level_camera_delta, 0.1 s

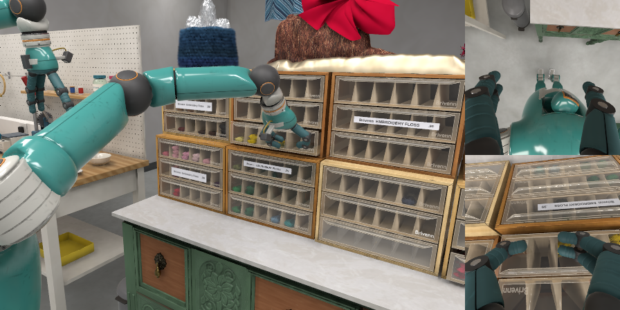R 160 213 972, 37 76 53, -82 0 57, 44, tips 0 -31 129, 12 29 130, -12 30 131. L -441 110 896, 7 99 11, 83 0 -56, 126, tips 0 75 145, 12 -74 147, -12 -74 147. Camera 1391, 0 24 97, 100 -1 0

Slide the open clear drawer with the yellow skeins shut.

R502500503500500500501t500501500i500500500m500501501 L500500500
